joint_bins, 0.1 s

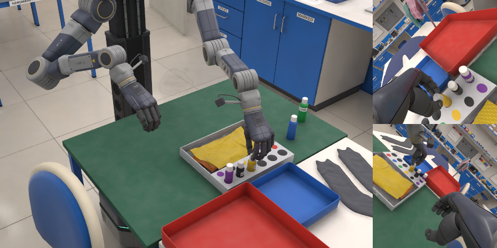R joints 84 49 -90 121 40 -69 19, 445 -243 178, 10 2 -99, 97 20 10, 43, tips 15 18 124, 21 76 126, 4 75 126, -13 76 122, -27 78 109. L joints -17 55 -7 38 0 -56 10, 694 -10 101, 0 -1 -100, -97 23 -1, 13, tips 15 -29 125, 21 -57 125, 4 -58 126, -13 -52 121, -28 -54 110. Torso joints 635. Base. Camera 1423 -799 958, -66 48 -57, 58 81 0

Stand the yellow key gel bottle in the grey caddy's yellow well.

128 128 128 128 128 128 128 114 128 128 128 128 128 128 128 128 128 128 128 128 128 128 128 128 128 128 128 128 128 128 41 128 132 128 128 125 128 128 125 128 128 126 128 128 126 128 128 128 128 128
